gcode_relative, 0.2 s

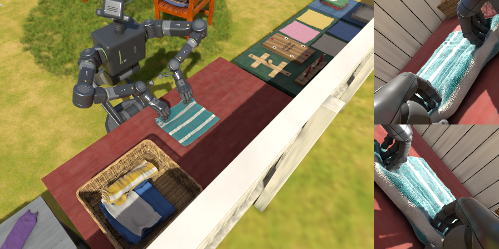R 516 -94 805, 26 1 -97, 91 34 24, 27, tips 15 27 124, 21 70 126, 4 67 126, -12 64 122, -27 68 109. L 512 81 805, 25 0 -97, -91 35 -24, 29, tips 15 -25 124, 21 -70 126, 4 -69 126, -13 -66 122, -28 -66 109. Base. Camera 1262 -702 1951, -41 45 -79, 72 69 2

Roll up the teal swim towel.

T1 G91 G1 X0.0 Y0.0 Z0.0 A-0.2 B0.2 C0.0 S8.3
T1 M100 (thumb) 0.2 3.4 0.1
T1 M100 (index) 0.1 -2.9 0.2
T1 M100 (middle) -0.1 -2.7 -0.2
T1 M100 (ring) 0.0 -2.7 0.7
T1 M100 (little) -0.1 -3.6 0.0
T2 G91 G1 X0.0 Y-0.4 Z-0.1 A0.0 B0.1 C0.2 S10.3
T2 M100 (thumb) 0.0 -1.3 0.0
T2 M100 (index) 0.0 2.9 0.2
T2 M100 (middle) 0.0 3.2 -0.7
T2 M100 (ring) -0.1 3.2 0.2
T2 M100 (little) 0.0 3.9 0.0
